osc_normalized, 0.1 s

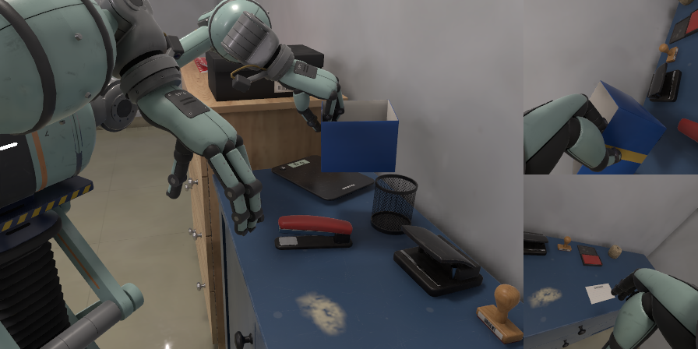R 451 50 232, 0 0 -100, 100 0 0, 96, tips 15 -12 123, 21 106 124, 4 106 125, -13 107 122. L 425 425 215, 4 44 -90, -95 -25 -16, 0, tips 15 -36 124, 21 -50 126, 4 -50 125, -13 -47 122. Camera 732 -293 469, -48 77 -42, 85 53 0

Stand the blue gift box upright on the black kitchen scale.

[0.000, 0.000, 0.000, 0.000, 0.000, 0.000, -1.00, 0.000, 0.000, 0.000, 0.000, 0.000, 0.000, 0.000, 0.000, 0.000, 0.000, 0.000, 0.000, -0.051, 0.082, -0.002, 0.006, 0.004, 0.101, 1.00, 0.000, 0.000, 0.000, 0.000, 0.000, 0.000, 0.000, 0.000, 0.000, 0.000, 0.000, 0.000]
